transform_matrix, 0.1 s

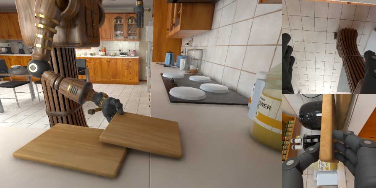R 435 -513 939, 60 -80 2, 0 -3 -100, 14, tips 0 -17 145, 23 14 146, 0 14 146, -23 15 146. L 435 370 1379, 0 0 -100, 0 -100 0, 126, tips 0 76 145, 23 -74 147, 0 -74 147, -23 -74 147. Camera 542 -1003 1195, -6 95 -31, 100 7 2
right matrix: -0.798 0.000 0.602 0.435 -0.602 -0.031 -0.798 -0.513 0.019 -1.000 0.025 0.939; gripper: 0.014; thumb: 0.000 -0.017 0.145; index: 0.023 0.014 0.146; middle: 0.000 0.014 0.146; ring: -0.023 0.015 0.146
left matrix: 1.000 0.000 0.000 0.435 0.000 -1.000 -0.002 0.370 0.000 0.002 -1.000 1.379; gripper: 0.126; thumb: 0.000 0.076 0.145; index: 0.023 -0.074 0.147; middle: 0.000 -0.074 0.147; ring: -0.023 -0.074 0.147

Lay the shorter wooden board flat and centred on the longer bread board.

right matrix: -0.857 0.005 0.515 0.414 -0.515 -0.035 -0.856 -0.515 0.014 -0.999 0.033 0.939; gripper: 0.000; thumb: 0.000 0.014 0.127; index: 0.023 -0.003 0.140; middle: 0.000 -0.002 0.140; ring: -0.023 0.000 0.141
left matrix: 1.000 0.000 0.001 0.435 0.000 -1.000 -0.002 0.371 0.001 0.002 -1.000 1.379
